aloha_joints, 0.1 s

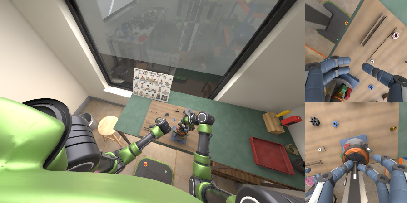R joints -4 -3 114 39 -99 112, 441 -129 182, 0 -1 -100, -13 -99 1, 27, tips 0 -15 146, 12 48 147, -12 10 147. L joints -37 -8 107 -35 -83 -114, 401 53 108, -3 -2 -100, 87 50 -3, 24, tips 0 21 129, 12 -20 130, -12 -20 130. Torso joints 802. Base. Camera 101 21 947, 54 17 -82, 29 -96 0
[-0.644, -0.136, 1.866, -0.606, -1.452, -1.987, 0.19, 0.000, 0.021, 0.129, 0.012, -0.020, 0.130, -0.012, -0.020, 0.130, -0.071, -0.051, 1.993, 0.679, -1.736, 1.961, 0.21, 0.000, -0.015, 0.146, 0.012, 0.048, 0.147, -0.012, 0.010, 0.147, 0.802, 0.000, 0.000, 0.000]

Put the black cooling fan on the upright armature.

[-0.644, -0.136, 1.866, -0.606, -1.452, -1.987, 0.19, 0.000, 0.021, 0.130, 0.012, -0.019, 0.130, -0.012, -0.020, 0.130, -0.071, -0.051, 1.993, 0.678, -1.734, 1.960, 0.19, 0.000, -0.016, 0.145, 0.012, 0.048, 0.147, -0.012, 0.010, 0.145, 0.802, 0.000, 0.000, 0.000]
